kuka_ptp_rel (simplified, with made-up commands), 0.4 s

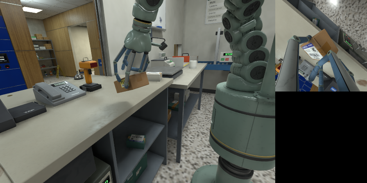R joints -21 9 -23 13 17 27 -24, 445 349 1044, 40 -13 -91, 29 96 -1, 84, tips 0 -65 197, -38 12 116, 24 32 194, -23 32 195, -95 -31 192. Torso joints 72. Camera 135 767 1167, 52 -79 -32, -84 -53 -6

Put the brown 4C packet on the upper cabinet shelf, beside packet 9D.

PTP_REL {A1 -9.44, A2 -1.47, A3 1.16, A4 4.48, A5 8.54, A6 -2.49, A7 -4.89}
GRIP(69.2)
